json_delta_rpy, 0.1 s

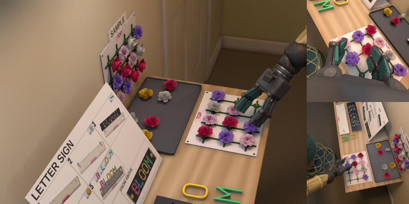R 582 -95 77, 28 64 -71, 91 -41 0, 66. Base. Camera 110 869 963, 52 -58 -62, -77 -64 -5

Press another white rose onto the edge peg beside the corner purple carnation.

{"arm": {"position": {"x": 20.2, "y": -1.2, "z": 3.7}}}
